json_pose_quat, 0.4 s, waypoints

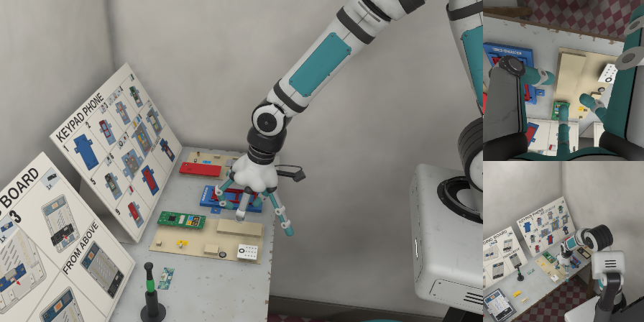R 517 18 817, 17 5 -98, 55 82 13, 53, tips 0 -34 135, 113 -36 129, 21 28 137, -20 28 136, -112 -36 129. Camera 332 740 1439, 22 -81 -55, -95 -29 5
{"arm": {"position": [0.517, 0.018, 0.817], "rotation": [0.075, 0.295, 0.951, 0.047], "gripper": 0.053, "thumb": [0.000, -0.034, 0.135], "index": [0.113, -0.036, 0.129], "middle": [0.021, 0.028, 0.137], "ring": [-0.020, 0.028, 0.136], "little": [-0.112, -0.036, 0.129]}}

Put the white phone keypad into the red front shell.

{"arm": {"position": [0.497, 0.066, 0.822], "rotation": [0.125, 0.101, 0.986, 0.045], "gripper": 0.040, "thumb": [0.000, -0.028, 0.134], "index": [0.111, -0.036, 0.130], "middle": [0.015, 0.020, 0.131], "ring": [-0.015, 0.020, 0.130], "little": [-0.110, -0.035, 0.131]}}
